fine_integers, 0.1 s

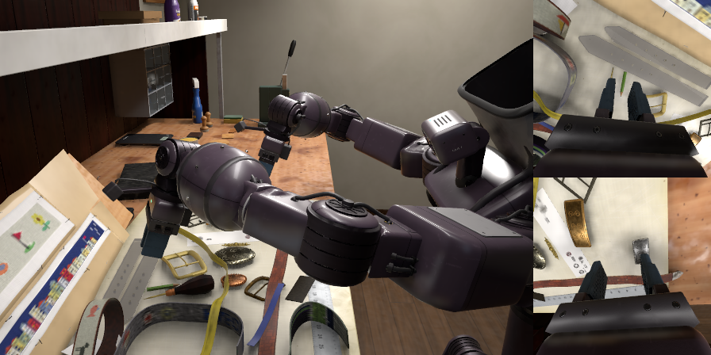R 706 -210 134, 33 8 -94, -2 -100 -10, 53. L 875 209 126, 34 12 -93, 35 -94 1, 23. Camera 599 988 532, 8 -94 -32, -100 -8 -1
70569,-20969,13422,-30088,610,-5045,5347,87520,20860,12639,-29863,-5473,-5503,2283

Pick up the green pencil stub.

70680,-19350,14614,-29569,731,-5004,5347,88900,20542,9337,-29869,-5462,-5588,2283
